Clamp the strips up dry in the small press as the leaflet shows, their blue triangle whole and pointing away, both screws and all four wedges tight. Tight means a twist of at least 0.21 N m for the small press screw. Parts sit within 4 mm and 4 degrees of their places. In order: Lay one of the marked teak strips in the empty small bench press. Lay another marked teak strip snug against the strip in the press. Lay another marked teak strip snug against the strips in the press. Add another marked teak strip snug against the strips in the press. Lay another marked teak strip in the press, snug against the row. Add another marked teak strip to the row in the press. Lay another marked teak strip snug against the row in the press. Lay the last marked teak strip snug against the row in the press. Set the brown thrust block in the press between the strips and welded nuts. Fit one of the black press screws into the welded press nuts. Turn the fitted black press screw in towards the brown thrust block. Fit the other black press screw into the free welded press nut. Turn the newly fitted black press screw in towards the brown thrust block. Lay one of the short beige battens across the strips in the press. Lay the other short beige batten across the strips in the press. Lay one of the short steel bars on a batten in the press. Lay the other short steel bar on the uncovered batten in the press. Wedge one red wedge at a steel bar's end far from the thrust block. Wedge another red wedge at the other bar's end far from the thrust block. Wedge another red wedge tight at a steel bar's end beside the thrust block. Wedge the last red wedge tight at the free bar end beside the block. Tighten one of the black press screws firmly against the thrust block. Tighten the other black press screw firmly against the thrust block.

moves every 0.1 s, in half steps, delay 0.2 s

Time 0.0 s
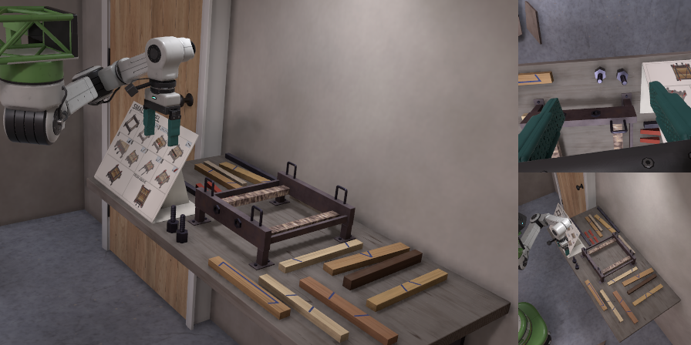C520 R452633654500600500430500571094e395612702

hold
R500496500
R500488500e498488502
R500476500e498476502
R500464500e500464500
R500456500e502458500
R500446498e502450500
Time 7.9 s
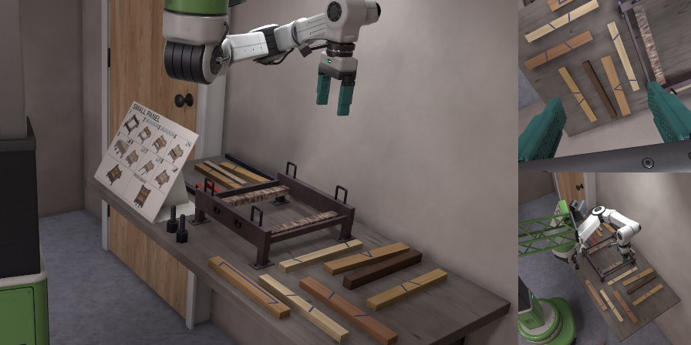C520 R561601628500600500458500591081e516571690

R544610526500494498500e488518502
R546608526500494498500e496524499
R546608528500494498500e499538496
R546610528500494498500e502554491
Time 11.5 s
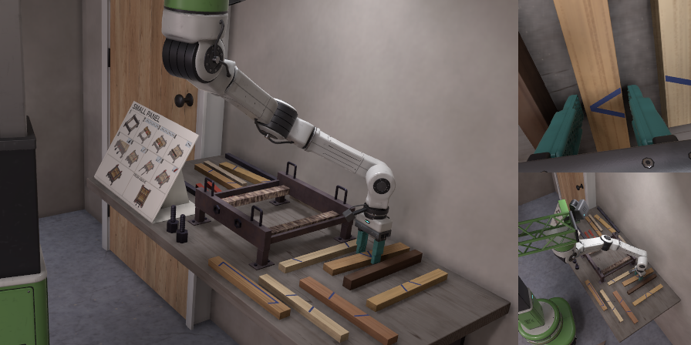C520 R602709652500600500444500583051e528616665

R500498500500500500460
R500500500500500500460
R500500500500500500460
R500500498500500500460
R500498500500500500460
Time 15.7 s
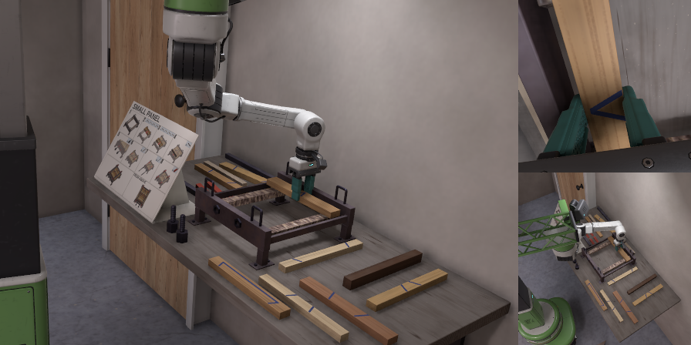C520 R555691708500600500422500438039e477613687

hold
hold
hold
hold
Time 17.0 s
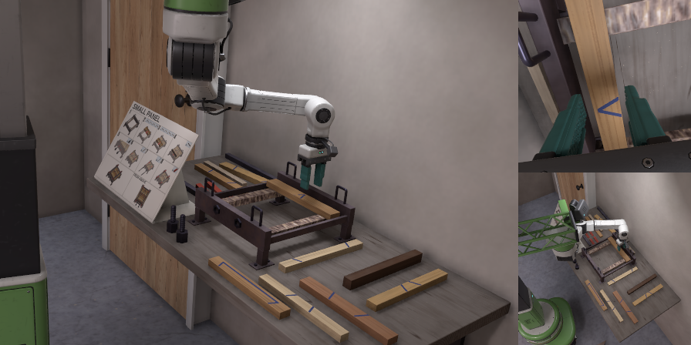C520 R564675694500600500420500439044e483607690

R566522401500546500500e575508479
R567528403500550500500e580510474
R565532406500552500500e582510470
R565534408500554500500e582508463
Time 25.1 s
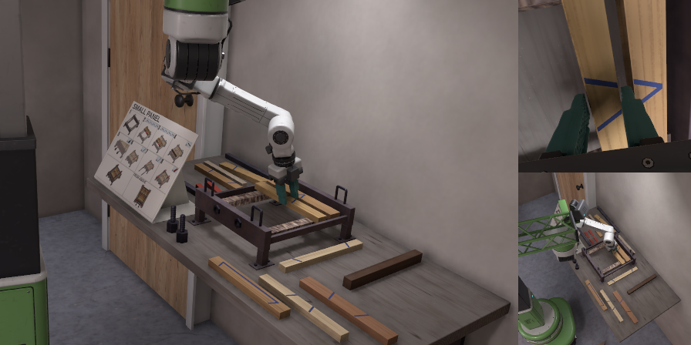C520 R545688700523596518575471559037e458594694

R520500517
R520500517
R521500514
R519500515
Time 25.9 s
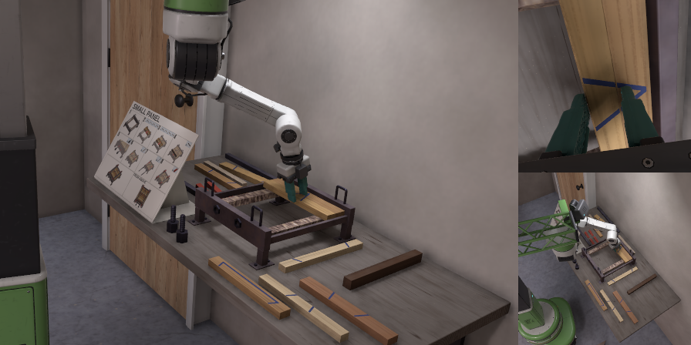C520 R553688705523596518575471559037e465595695

hold
R500476500
R497454496
R497444484500500500500
R495450464497500505500
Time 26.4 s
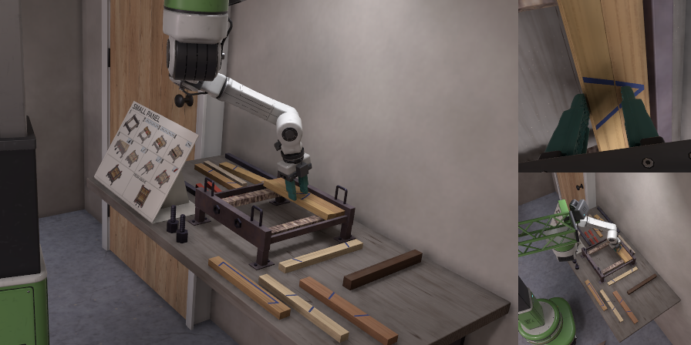C520 R553685705523596518575471559037e465594695

R497458431495500507500e510472508
R497468403493500507500e520482506
R497482382494500509500e527496505
R498490374492500510500e539506502
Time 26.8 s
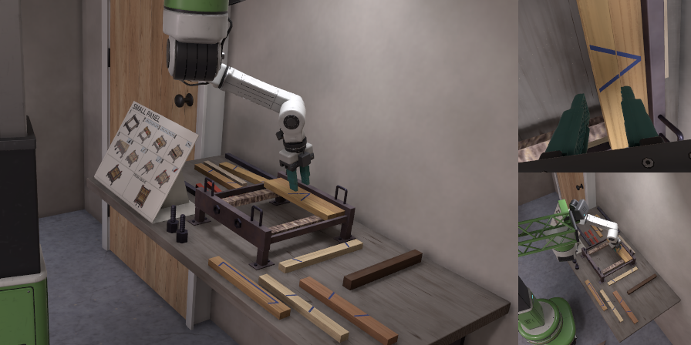C520 R552675695520597516576474560037e464588697

R497498370492500510500
R497502372493500507500
R497508372495500507500
R497512370495500507500
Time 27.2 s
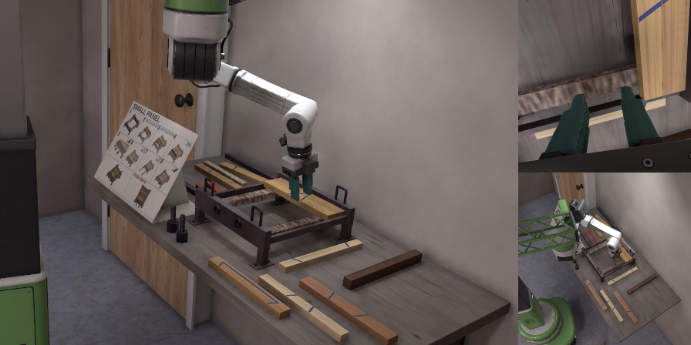C520 R551673669514598511577482561037e471589697

R497516370493500507500
R497520372493500507500
R498524374495500507500
R496528376495500507500e581556456
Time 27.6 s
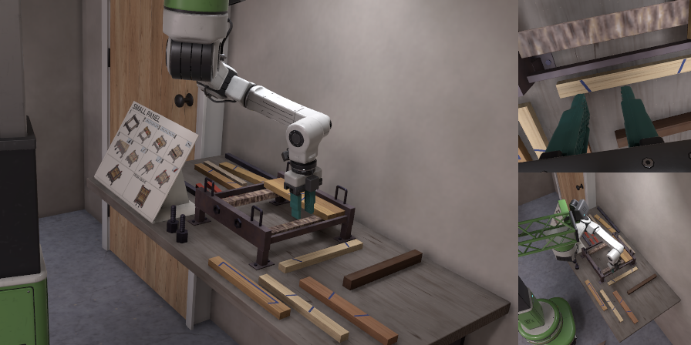C520 R551677639509599507578489562037e489601692

R496532376495500505500
R498538378495500505500
R499544380495502505500
R500548384495502505500
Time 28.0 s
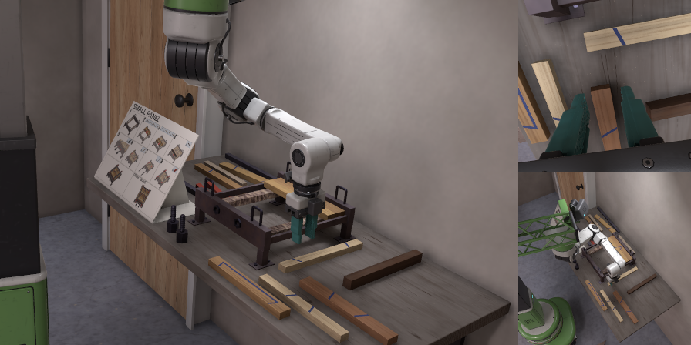C520 R550683616505600504578494562037e501610685

R496552389495500505500
R498556398
R497548423498500502500
R498536447
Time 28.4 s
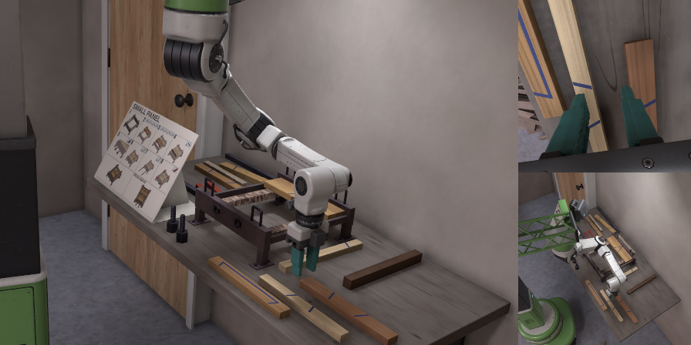C520 R550693592501600501578499562037e513624669

R499518474498500500500
R500506490
hold
hold
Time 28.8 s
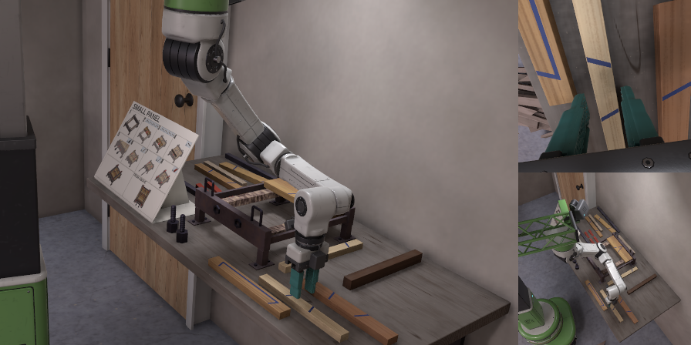C520 R550700583500600500578500562037e517631658

R500512502
R500528502
R498534500
R498532500
R500530500
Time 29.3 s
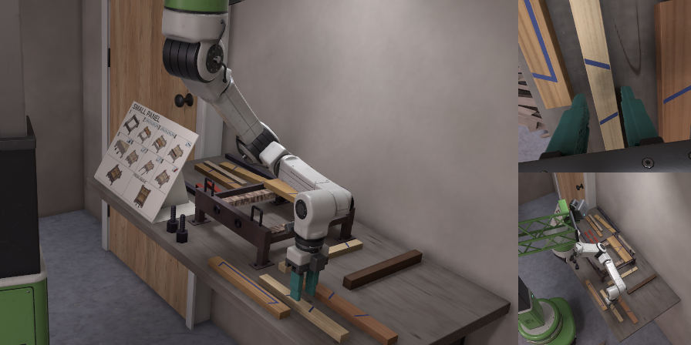C520 R550702583500600500578500562037e517631658

R500526500
R500516500
hold
R500500500
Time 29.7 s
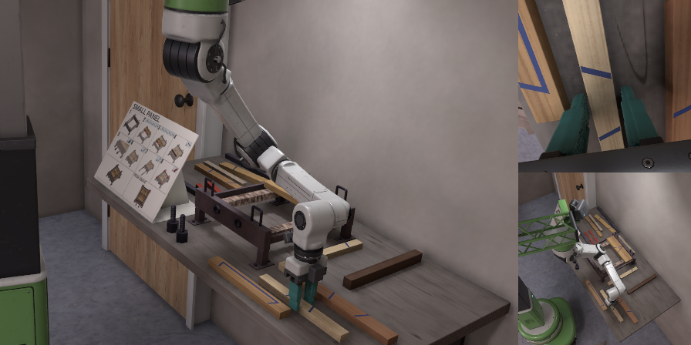C520 R550709583500600500578500562037e515633657

R500498498500500500463
hold
R500500500
hold
hold
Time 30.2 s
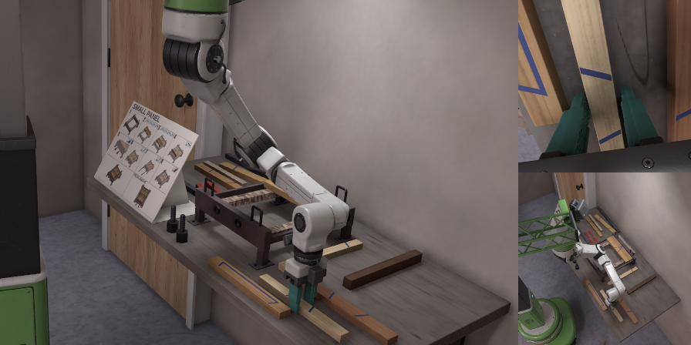C520 R550710583500600500578500562035e515633657

hold
R500496500
R500478500
R500454500
R500430500
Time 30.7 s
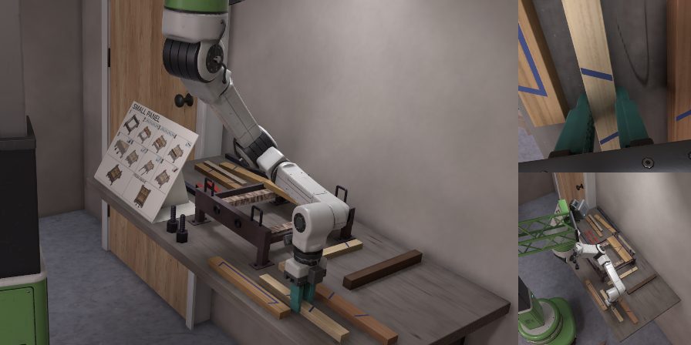C520 R550710583500600500578500562026e515633657

R500418500
R498426500
R500446500
R500472498e513488504
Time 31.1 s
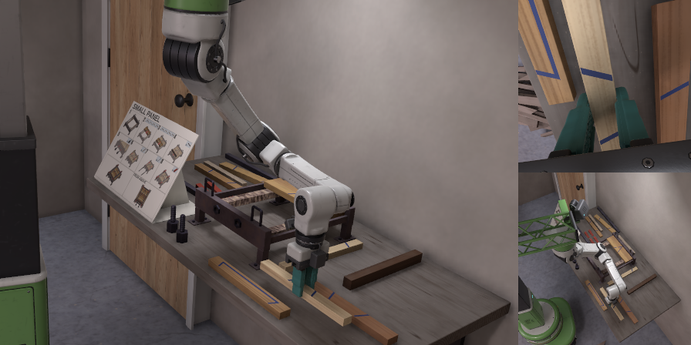C520 R550695583500600500578500562026e518629660

R500490498e509494502
hold
hold
hold
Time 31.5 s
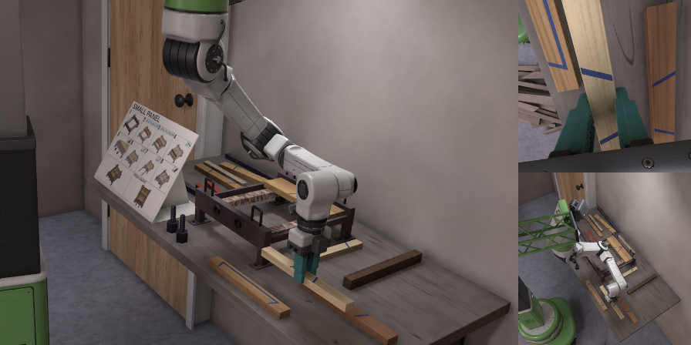C520 R550690583500600500578500562026e519628660

R501484514500502500500
R502466530500506500500
R504450552500510500500
R503444569500514500500
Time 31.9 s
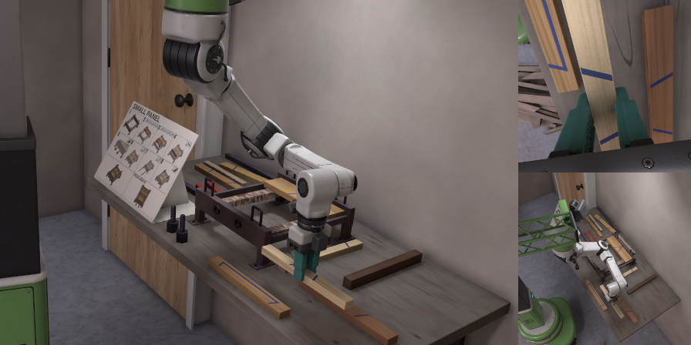C520 R550688585500600500579500561026e519627661

R505454587500520500500
R507472597500522500500
R507500597500522502500
R505520587500518502500
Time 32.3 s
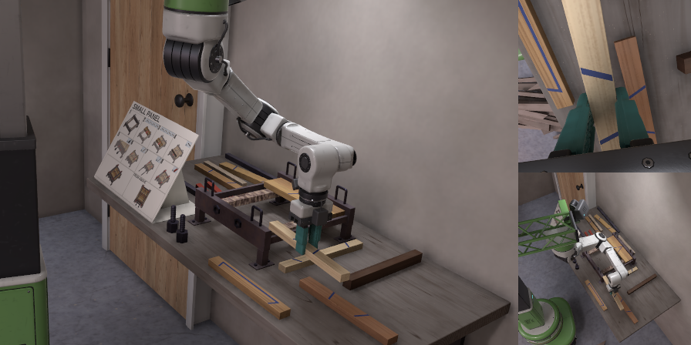C520 R551678600500600500586500551026e515618673

R503528567500512500500
R502524542500508500500
R502516520
hold
